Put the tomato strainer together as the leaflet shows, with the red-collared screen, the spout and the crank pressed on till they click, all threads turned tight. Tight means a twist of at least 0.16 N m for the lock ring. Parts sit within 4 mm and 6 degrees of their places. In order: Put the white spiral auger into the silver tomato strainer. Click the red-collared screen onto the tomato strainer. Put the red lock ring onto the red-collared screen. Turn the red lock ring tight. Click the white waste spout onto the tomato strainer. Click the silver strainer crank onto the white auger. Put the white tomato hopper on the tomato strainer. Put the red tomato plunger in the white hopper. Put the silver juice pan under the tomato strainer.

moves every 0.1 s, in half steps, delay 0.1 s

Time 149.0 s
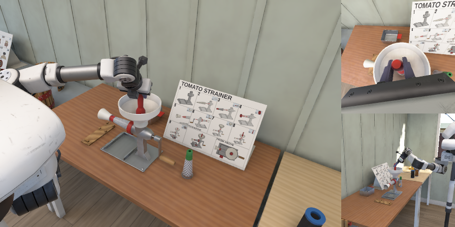C534 R478625461512576564598501480025e381597421

R500510500
R500510500
R500516500
R500500500
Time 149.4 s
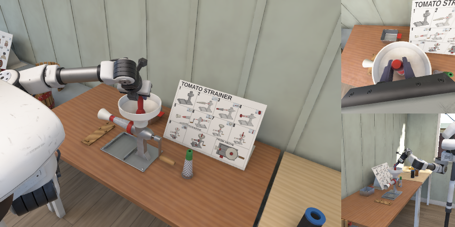C534 R478626460513575564598501480025e381598421

R502500502
hold
hold
hold
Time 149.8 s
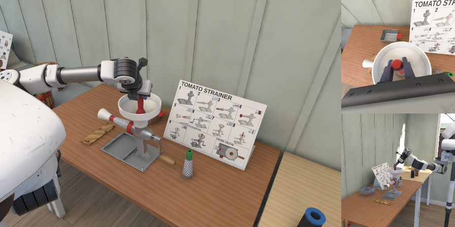C534 R478626461512576564598501480025e381598421

hold
R500502500500500500525
hold
hold
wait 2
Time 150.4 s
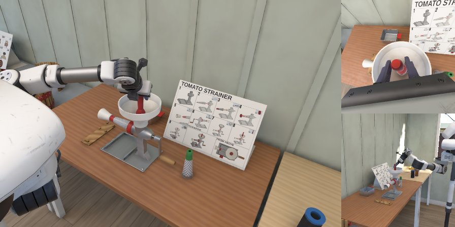C534 R478627460512576564598501480043e381598421

hold
hold
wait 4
R497484487
R495468474500500500518
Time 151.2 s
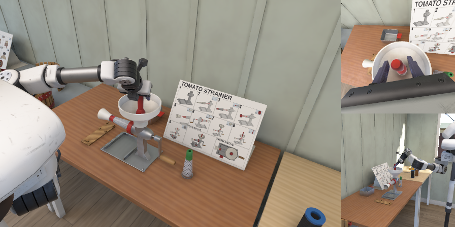C534 R478627461512576564598501480050e381598421

R494454462498498498500
R492450459495494497500
R496454472488488491500
R500462490481480486500
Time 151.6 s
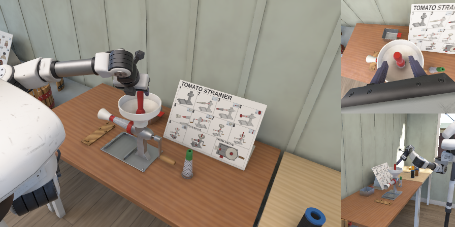C534 R476616452512577562599498483064e381593419

R503474503483480486500
R505484507486486491500
R503492505493492494500
hold
